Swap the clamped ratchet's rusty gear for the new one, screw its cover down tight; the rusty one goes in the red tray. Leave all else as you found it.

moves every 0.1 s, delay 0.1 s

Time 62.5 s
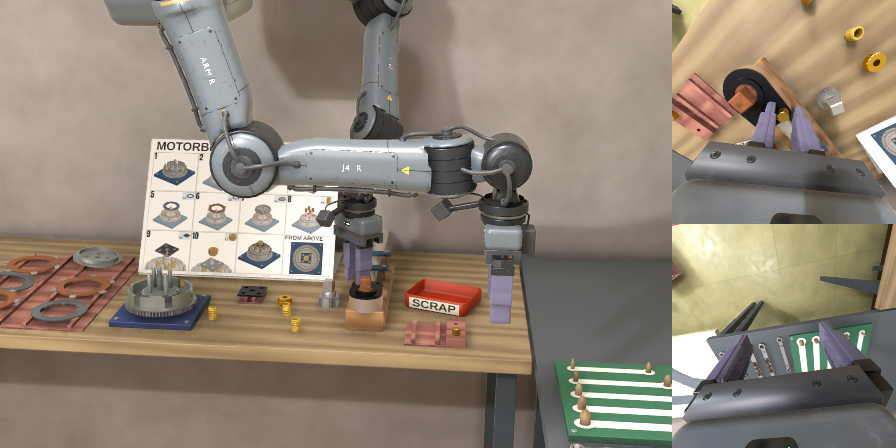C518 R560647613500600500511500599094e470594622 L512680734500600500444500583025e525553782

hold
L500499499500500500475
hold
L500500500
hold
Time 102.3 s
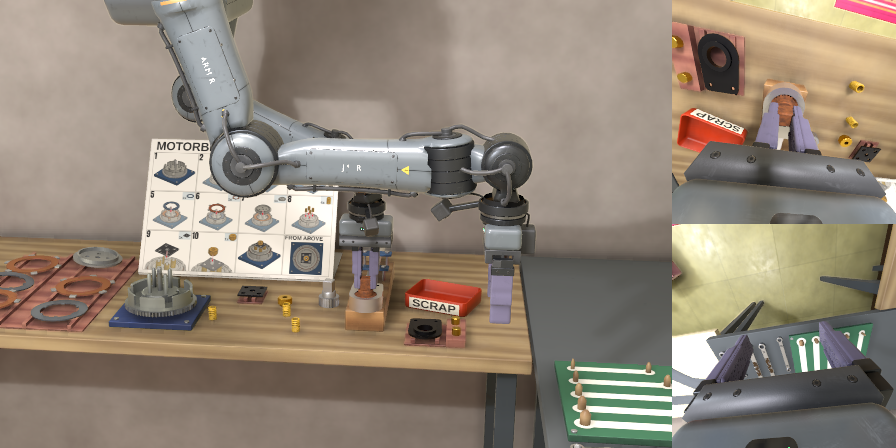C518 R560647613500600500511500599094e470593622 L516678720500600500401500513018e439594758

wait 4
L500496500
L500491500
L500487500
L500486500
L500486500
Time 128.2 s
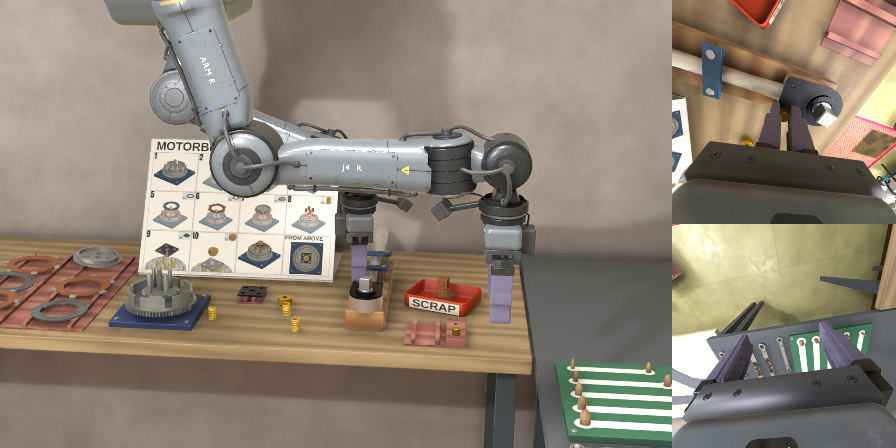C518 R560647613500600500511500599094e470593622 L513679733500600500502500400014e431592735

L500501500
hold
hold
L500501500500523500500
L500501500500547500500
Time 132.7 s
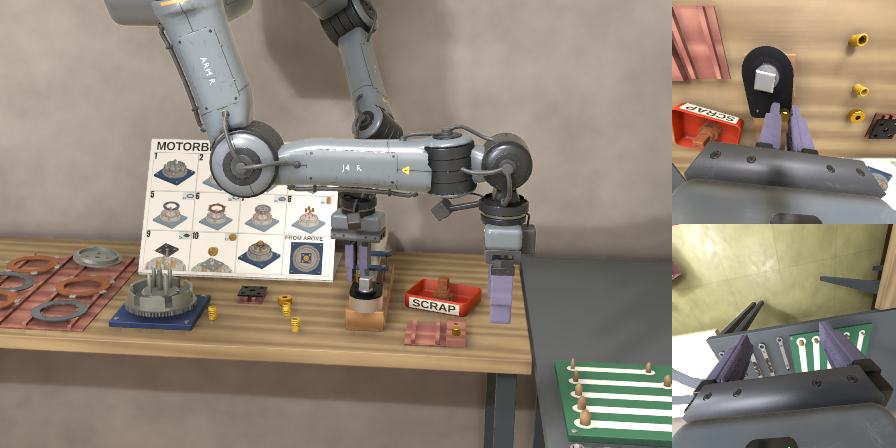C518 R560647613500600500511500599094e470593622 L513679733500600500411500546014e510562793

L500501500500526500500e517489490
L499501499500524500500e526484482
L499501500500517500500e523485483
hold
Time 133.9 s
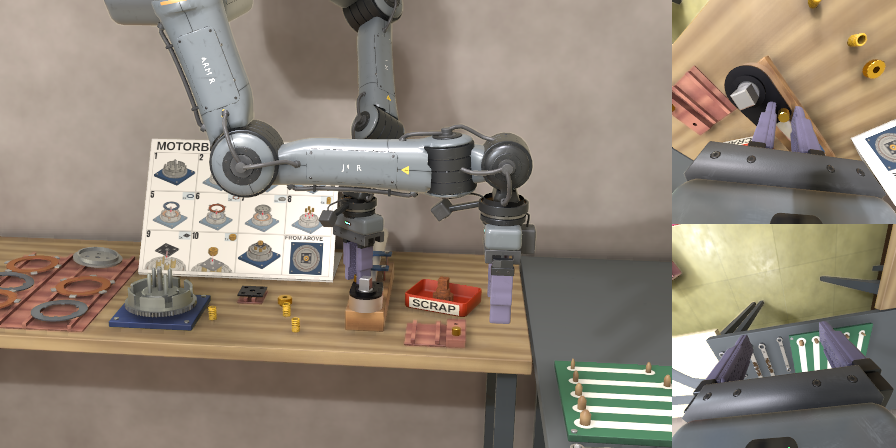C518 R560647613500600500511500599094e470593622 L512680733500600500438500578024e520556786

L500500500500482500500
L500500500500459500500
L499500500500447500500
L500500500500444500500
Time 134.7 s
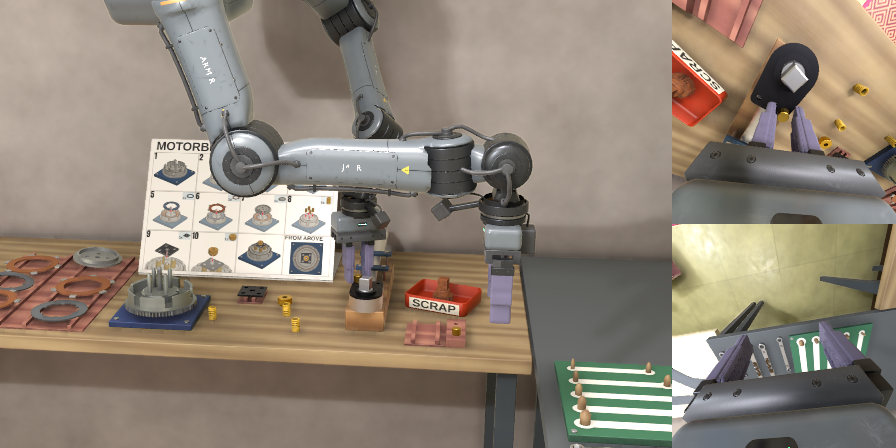C518 R560647613500600500511500599094e470593622 L512680733500600500408500462024e509563793

L500500500500444500500
L500500500500444500500
L500500499500443500500
L500500500500443500500
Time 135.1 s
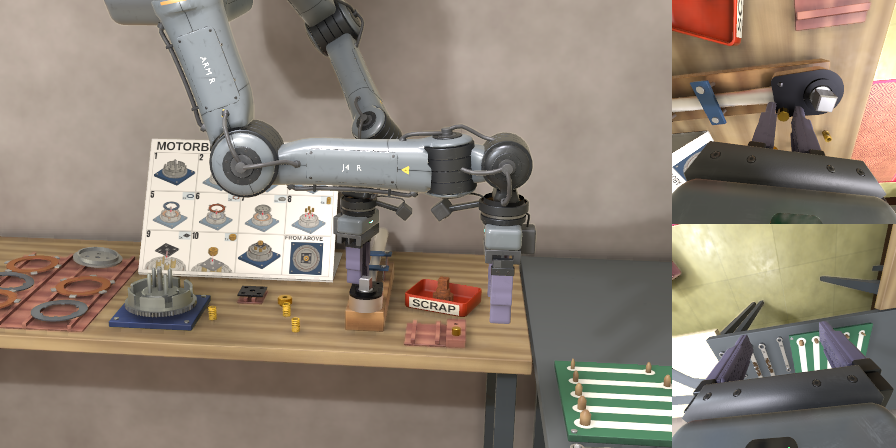C518 R560647613500600500511500599094e470593622 L512680733500600500481500402024e499568796

L500500500500444500500e486508503
L500500500501444500500
L501500500500443500500
L500500500500443500500
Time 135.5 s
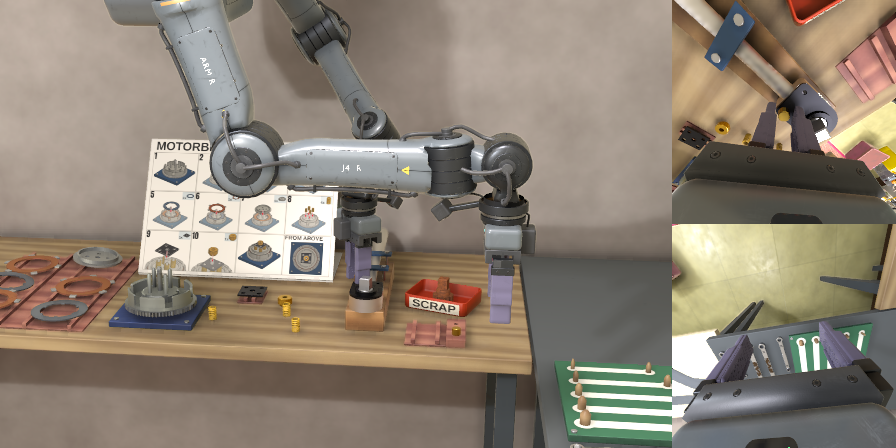C518 R560647613500600500511500599094e470593622 L513680733500600500563500423024e491573797

L500500501500444500500
L500500499500444500500
L500500499500443500500
L500500499500443500500
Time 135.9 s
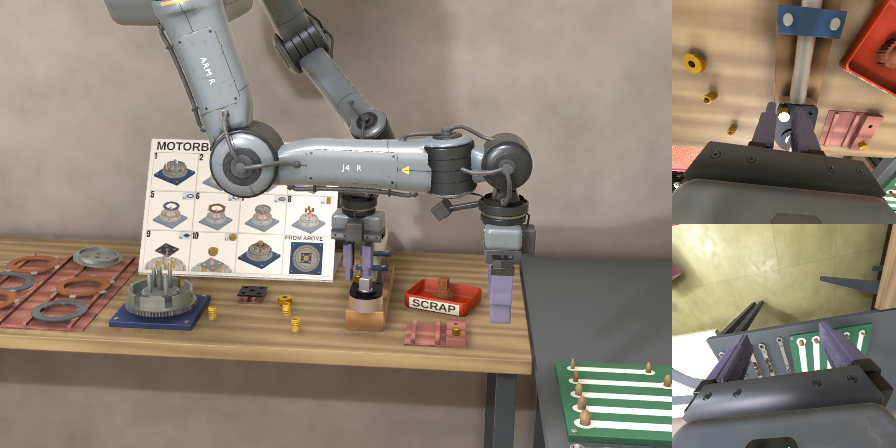C518 R560647613500600500511500599094e470593622 L513679733500600500599500488024e485576797

L500500500501444500500
L500500500500444500500
L500500500500443500500
L500500500500443500500
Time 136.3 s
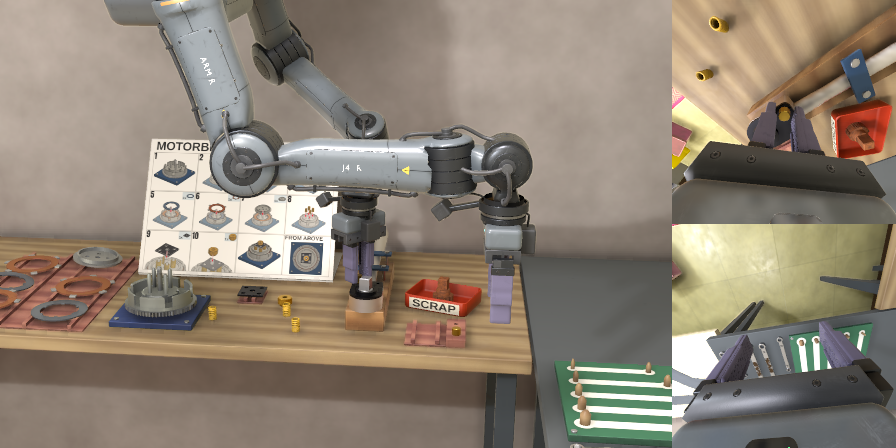C518 R560647613500600500511500599094e470593622 L513679733500600500564500576024e471583793

L500500500500444500500
L500500500500444500500e472511485
L500500500500444500500
L501500500500444500500
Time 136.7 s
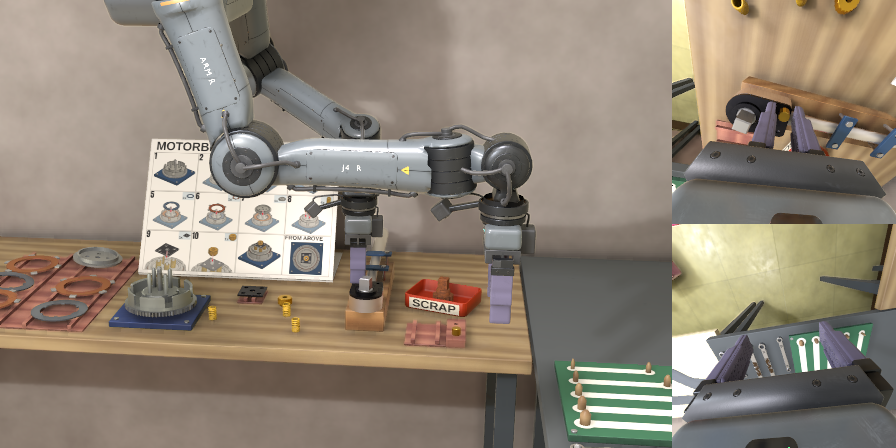C518 R560647613500600500511500599094e470593622 L513679733500600499483500598024e458588786

L500500500501444500500
L500500500501444500500
L500500499500444499500e471505475
L500500500500444499500
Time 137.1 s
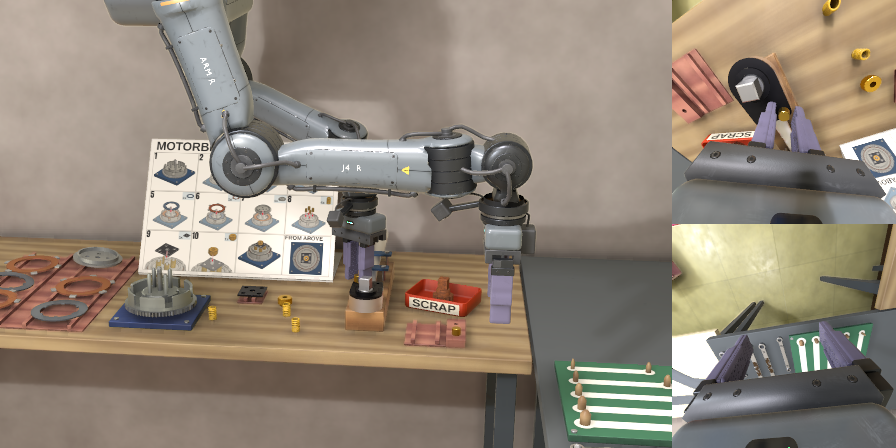C518 R560647613500600500511500599094e470593622 L513680733499600500419500559024e446591777

L500500500501444500500
L500500499501444500500e481501476
L501499499500444499500
L502499500500444499500
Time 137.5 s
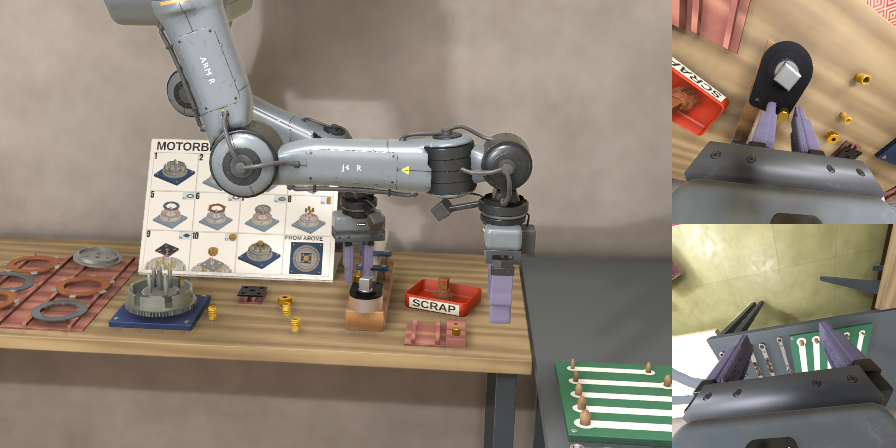C518 R560647612500600500511500599094e470593622 L513680733499600500403499475024e435592764

L501500499500444500500e486500464
L501500499501445500500e490500457
L500500499501445500500e497499456
L500500500501445500500
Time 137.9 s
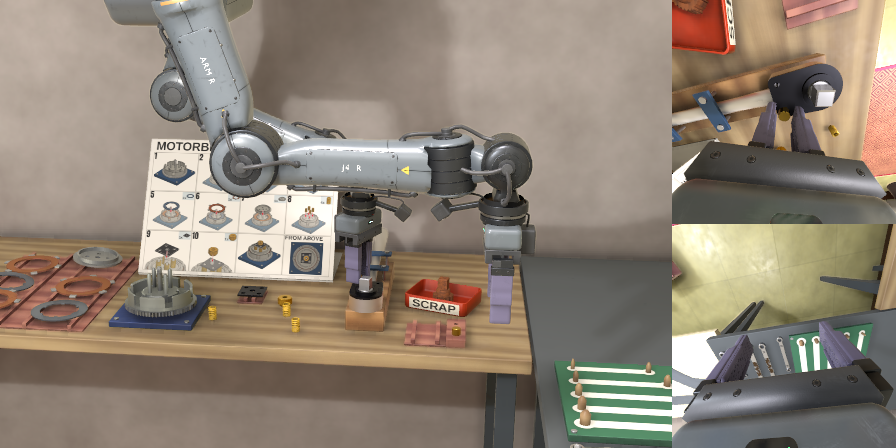C518 R560647613500600500511500599094e470593622 L512679733499600499468499405024e430592742

L501500500501462500500
L501499499501485499500
L502499500
hold
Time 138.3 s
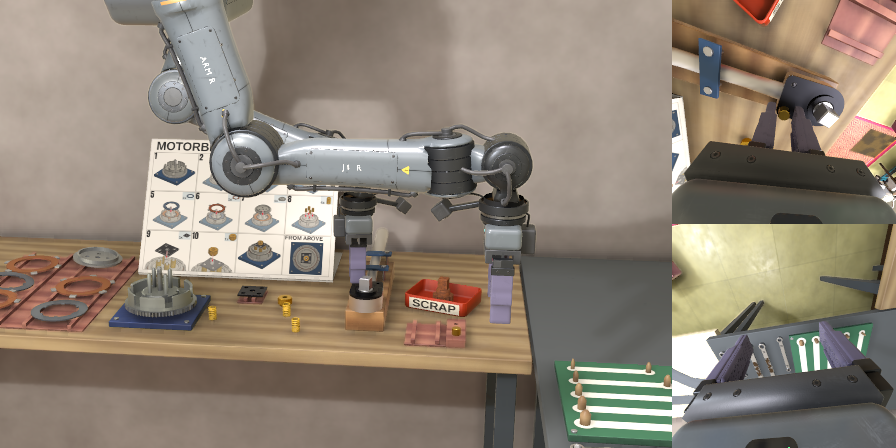C518 R560647613500600500511500599094e470593622 L512679733500600499503499400024e430592736

hold
hold
hold
L501500500
hold
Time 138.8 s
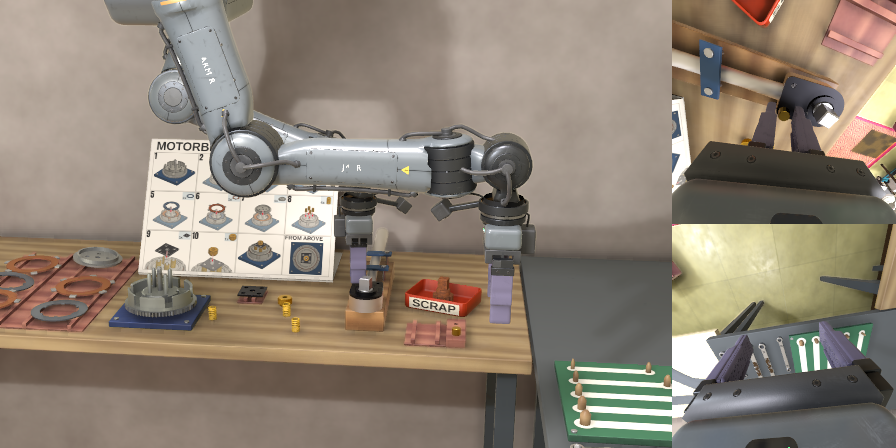C518 R560647613500600500511500599094e470593622 L513679733500600500502500400024e430592736

hold
L500500500500500500476
hold
hold
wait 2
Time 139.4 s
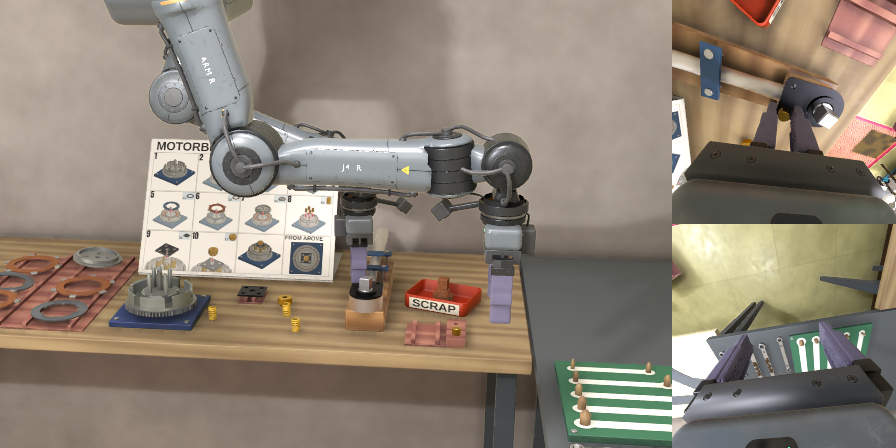C518 R560647613500600500511500599094e470593622 L513679733500600500502500400015e431592736

hold
L500500500500501500500
L500500500500517500500
L500500500500539500500
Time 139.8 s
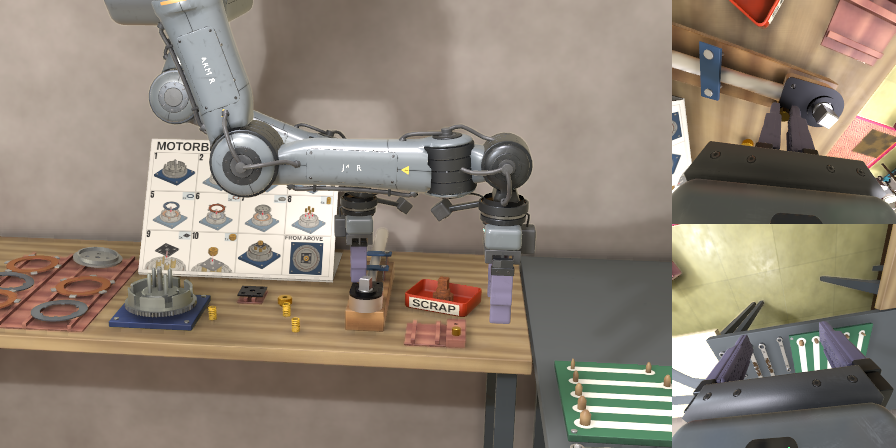C518 R560647613500600500511500599094e470593622 L513679733500600500498500400014e431592736

L500500500500551500500
L500500500500554500500
L500500500500554500500e502501530
L501500500500554500500
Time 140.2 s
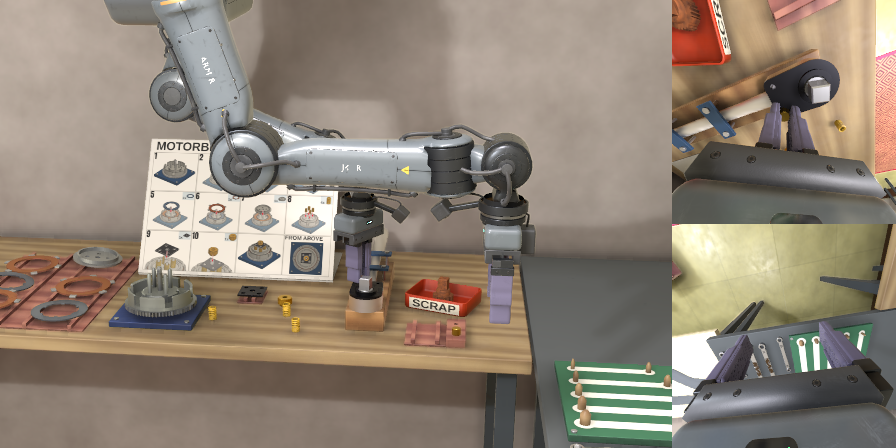C518 R560647613500600500511500599094e470593622 L513679733500600500429500430014e430592746

L501500500500554500500
L501500501500554500500
L501500501500555500500
L501500501500555500500e514500526
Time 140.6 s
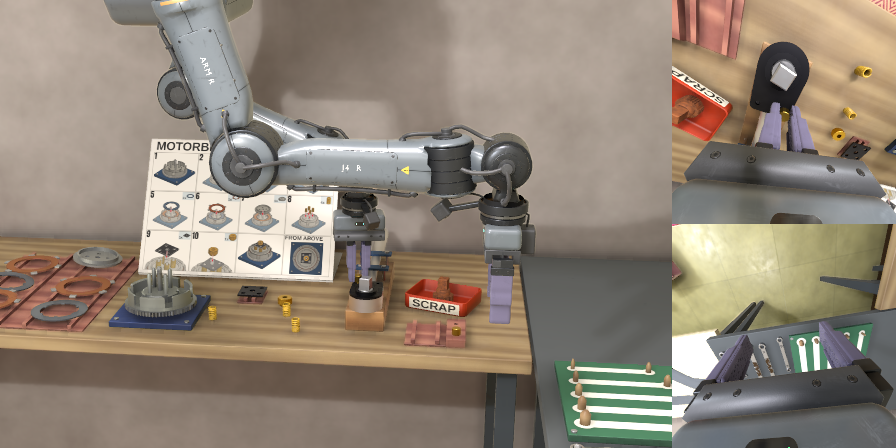C518 R560647613500600500511500599094e470593622 L513679733500600500400500505014e432592757

L501500500500554500500
L501500500500554499500
L501500500500554499500
L502500500500554500500
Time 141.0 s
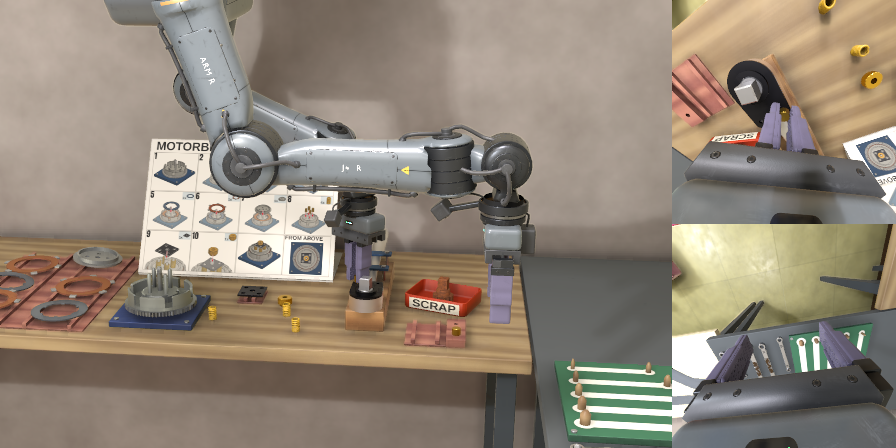C518 R560647613500600500511500599094e470593622 L513679733500600500445500584014e440592771

L502500500500554500500e530495529
L502500500500555499500
L502500500500555499500
L502500500500554499500
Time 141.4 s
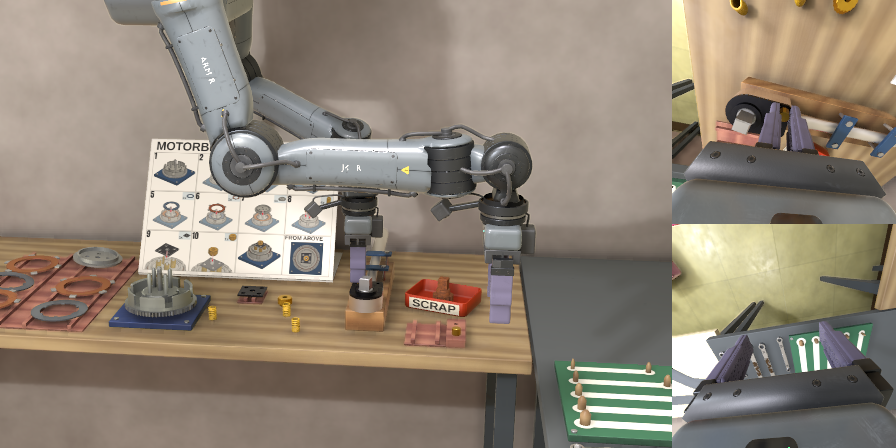C518 R560647613500600500511500599094e470593622 L512680733500600500526500597014e454589783

L502500499500554500500
L502500499499554500500
L502500499499554500500
L502500499499554499500
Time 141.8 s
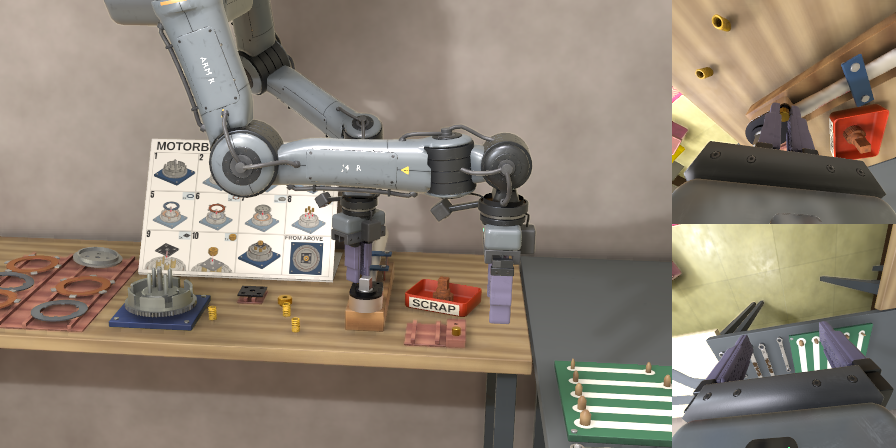C518 R560647613500600500511500599094e470593622 L513680733499600500589500546014e468584792

L501500499499554500500
L501500499500554500500
L501500499500554500500
L501500499500554500500
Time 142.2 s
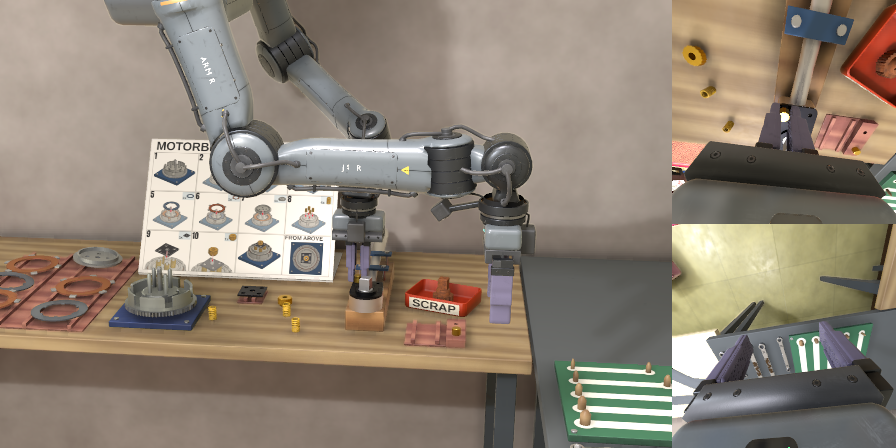C518 R560647613500600500511500599094e470593622 L513680733500600500594500465014e479579796

L501500499500554500500
L501500499500554500500
L501500499499554500500
L500500499499554500500
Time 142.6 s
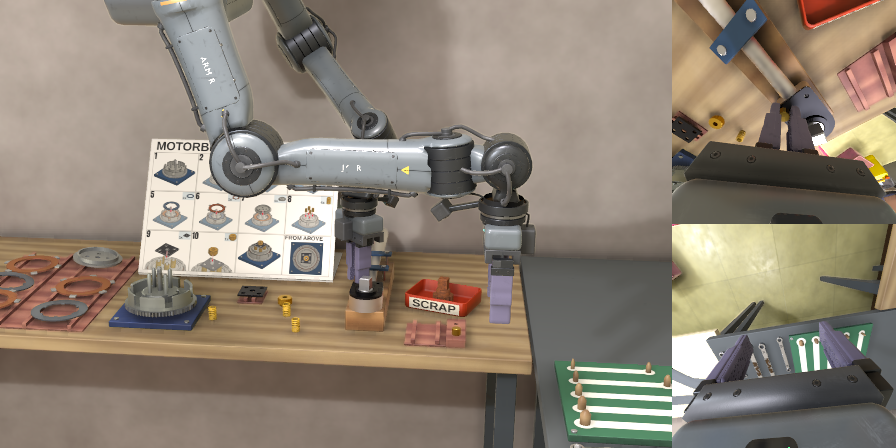C518 R560647613500600500511500599094e470593622 L513680733500600500537500407014e488574797

L500500499500554500500
L500500499500554500500
L500500500500554500500
L500500500500554500500
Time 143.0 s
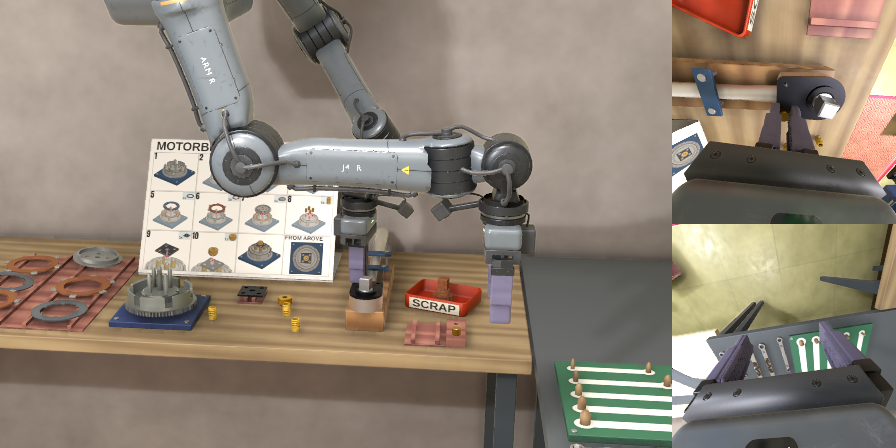C518 R560647613500600500511500599094e470593622 L513680733500600500455500411014e497570797

L500500500500554500500
L500500500500554500500
L500500500500553500500
L501500500500553500500
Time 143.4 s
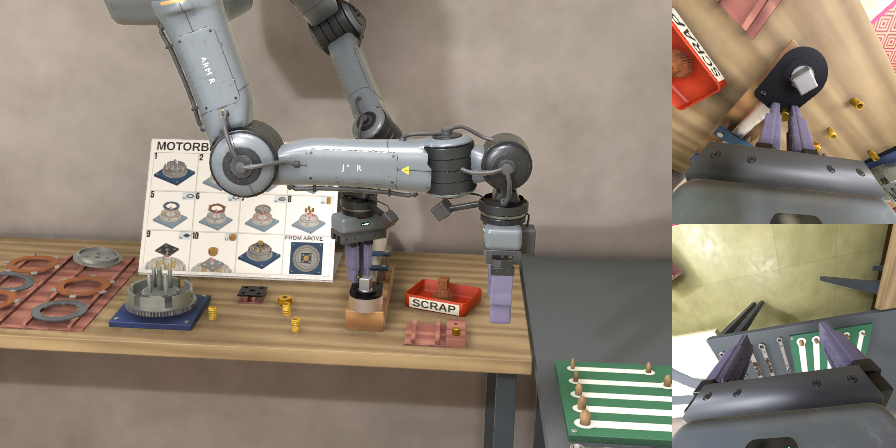C518 R560647613500600500511500599094e470593622 L513680733500600500404500473014e504566795

L501500500500554500500
L501500500500554500500
L501500500500545500500
L501500500500533500500
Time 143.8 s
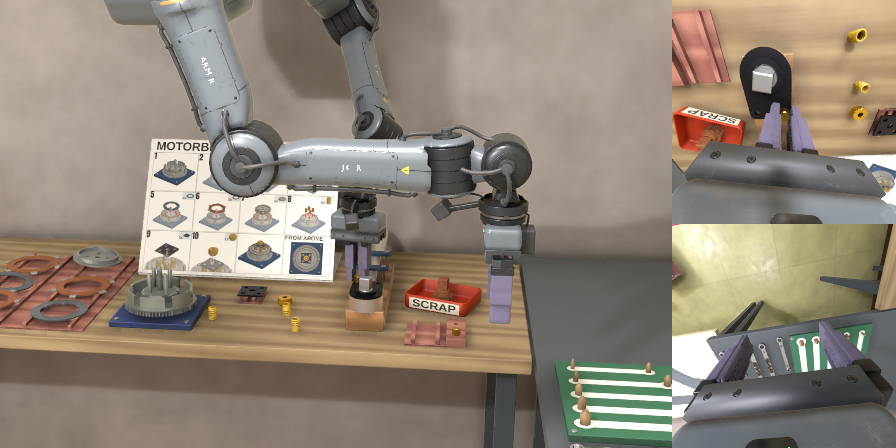C518 R560647613500600500511500599094e470593622 L513680733500600500409500542014e510562793

L501500500500527500500e516490491
L501500499500525500500e522486486
L501500500500519500500e522485484
L501500500500509500500
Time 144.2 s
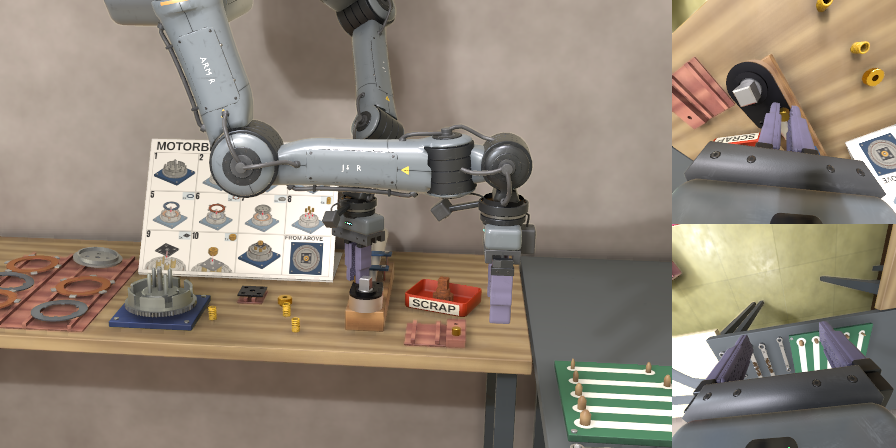C518 R560647613500600500511500599094e470593622 L513680733500600500436500577014e519556787

hold
L501500500500500500500
hold
hold
L501500500500499500510
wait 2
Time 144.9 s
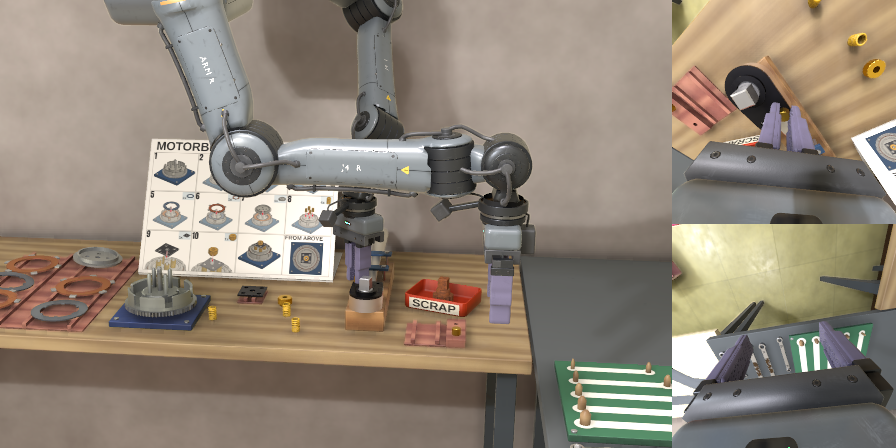C518 R560647613500600500511500599094e470593622 L513680733500600500438500578014e520556787

hold
L499500500500489501500
L499500500500466501500
L500500500500449500500
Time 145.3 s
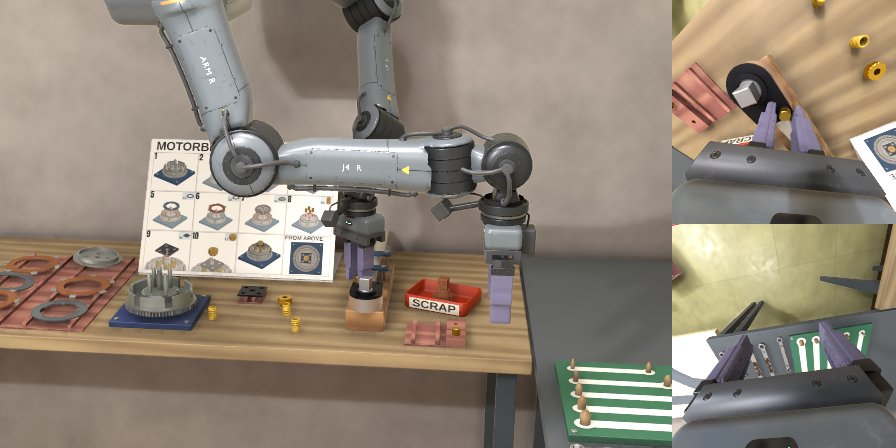C518 R560647613500600500511500599094e470593622 L513680733500600500432500574024e519556787

L500500500500444500500
L500500500500444500500
L500500500500443500500
L500500500500443500500
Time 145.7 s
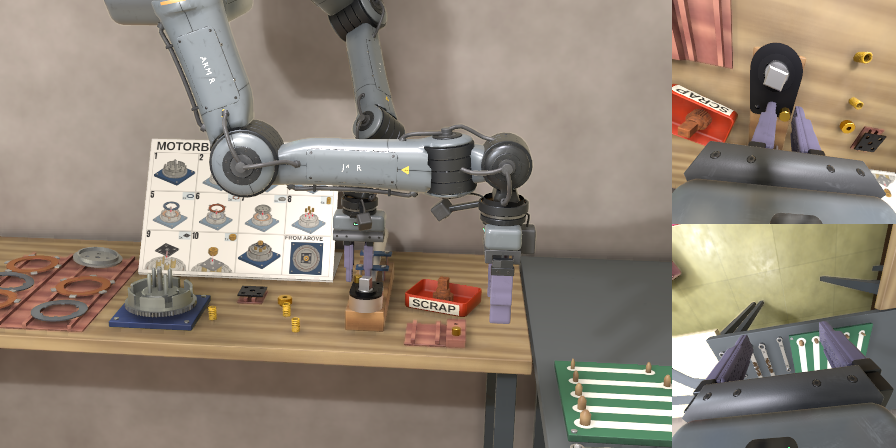C518 R560647613500600500511500599094e470593622 L513680733500600500400500500024e512561792

L500500500500444500500
L500500500501444500500
L500500499500443500500
L500500499500443499500
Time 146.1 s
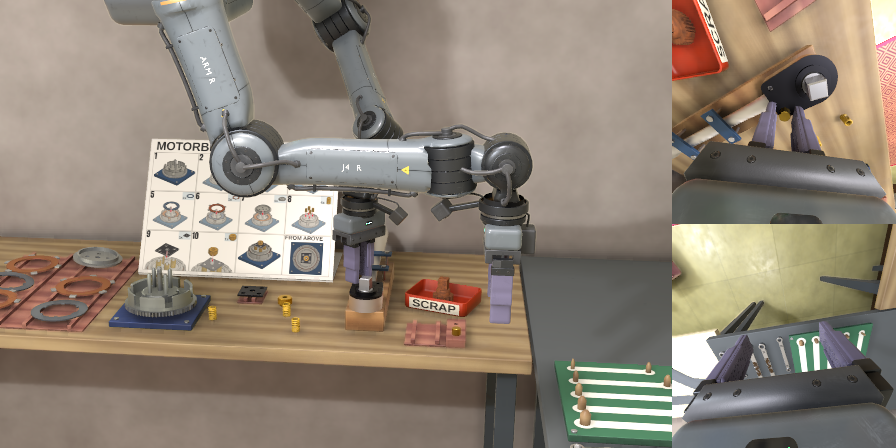C518 R560647613500600500511500599094e470593622 L513680733500600500444500417024e502567796

L500500501500444500500e486509503
L500500500500444500500
L501500500500443500500
L499501500500443500500
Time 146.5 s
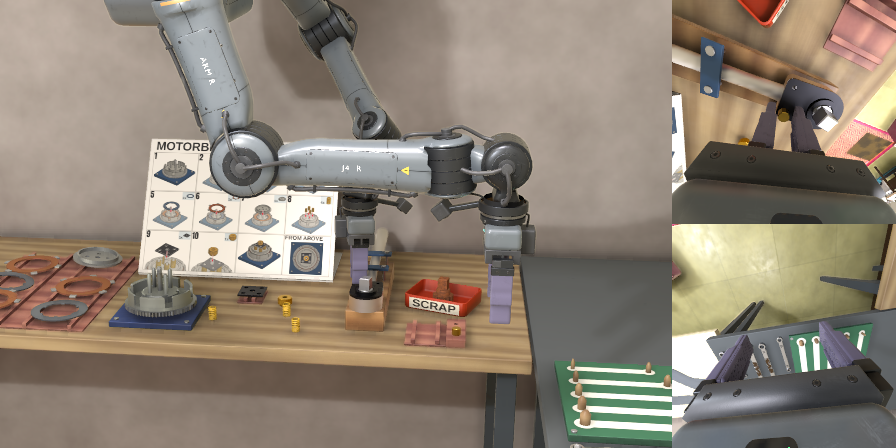C518 R560647613500600500511500599094e470594622 L513680733500600500529500404024e494571797

L500500500500444500500
L500500499500444500500
L500500500500443500500
L500500500500443500500
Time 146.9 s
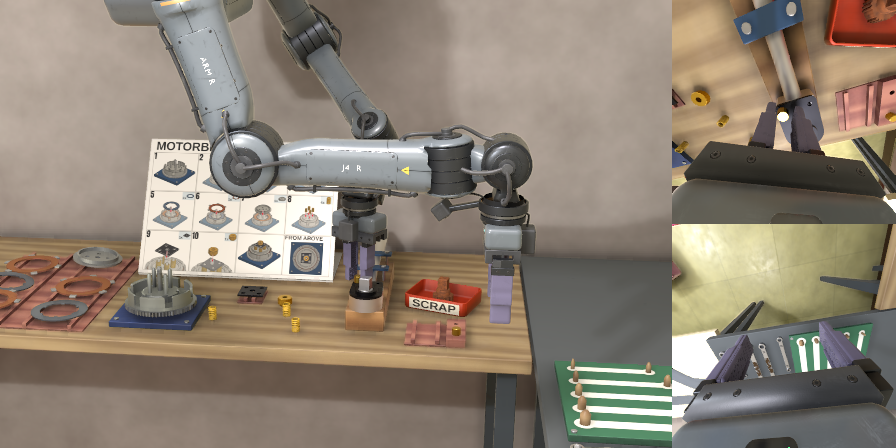C518 R560647613500600500511500599094e470594622 L513680733500600500592500461024e485576797

L500500500500444500500
L500500500500444500500
L500500500500443500500
L500501500500443500500
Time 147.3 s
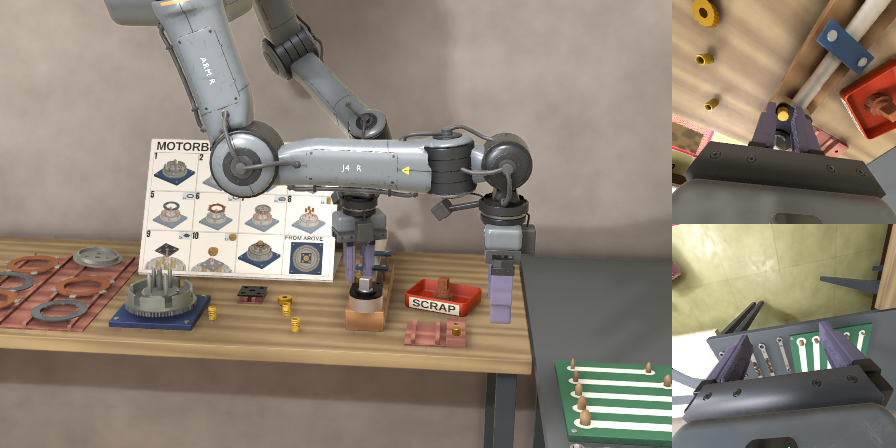C518 R560647613500600500511500599094e470594622 L513679733500600500589500545024e475581795

L500501499500444500500e476511490
L500500500500444500500
L500500500500443500500
L499500500500443500500
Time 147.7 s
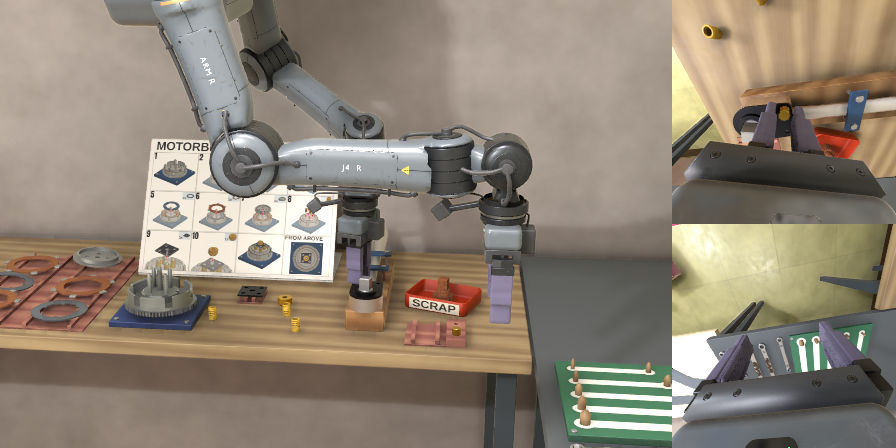C518 R560647613500600500511500599094e470593622 L513680733500600500532500595024e466585791

L500500499500444500500
L501500500500444500500
L500500500500444500500e470508476
L500500500501444500500
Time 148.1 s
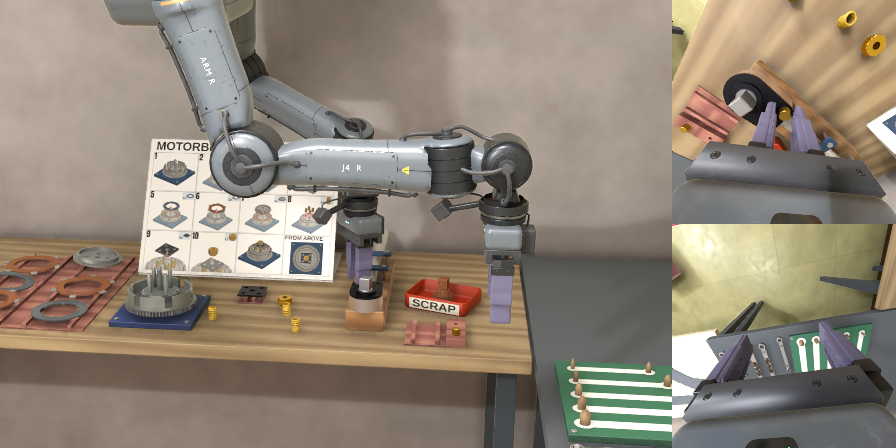C518 R560647613500600500511500599094e470593622 L513680733500600499447500585024e451590781

L501499500501444500500
L500500499500444499500
L500500500500444499500e480501478
L501499500501445500500
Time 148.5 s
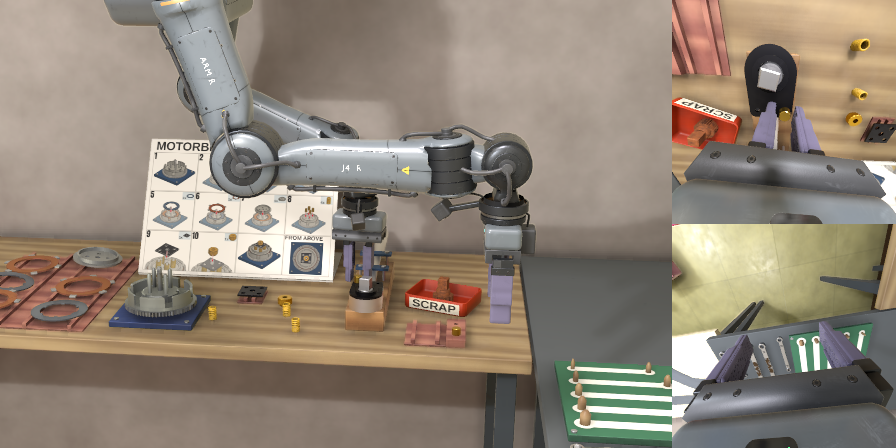C518 R560647613500600500511500599094e470593622 L513680733499600500401500514024e438592768

L502499499501444500500
L501500499500444499500e484499466
L500500500500444499500e487499457
L500500499501444500500e495499454
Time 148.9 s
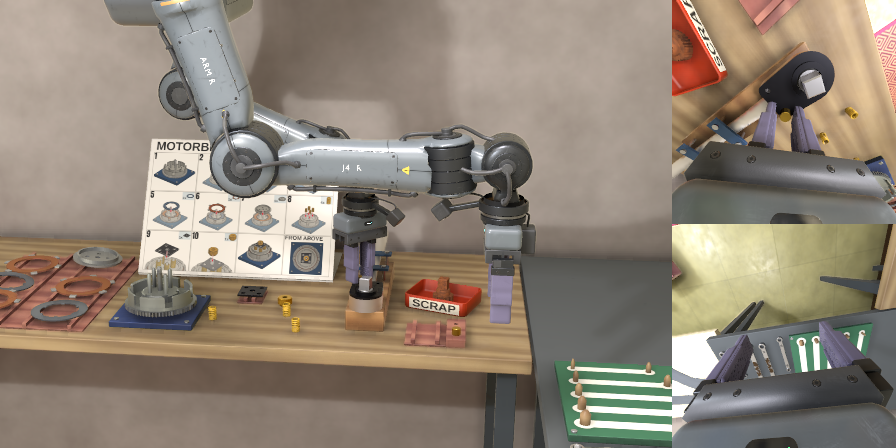C518 R560647613500600500511500599094e470593622 L513680733500600499426499433024e431593755

L500500499501445500500
L501500499501456500500
L501500500501478500500
hold
